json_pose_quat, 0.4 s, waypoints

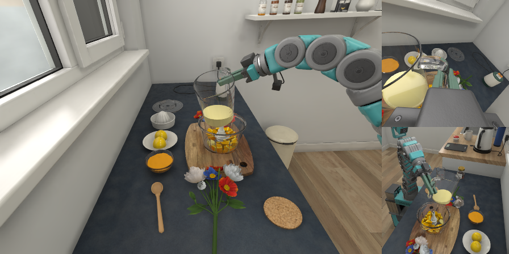R 503 -502 1045, 64 -59 -49, -52 -80 29, 10. Camera 616 138 1258, 1 -85 -53, -100 1 -3
{"arm": {"position": [0.503, -0.502, 1.045], "rotation": [0.260, 0.845, -0.175, 0.434], "gripper": 0.010}}

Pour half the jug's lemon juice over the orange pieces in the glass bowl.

{"arm": {"position": [0.453, -0.547, 1.062], "rotation": [0.376, 0.835, -0.125, 0.381], "gripper": 0.000}}
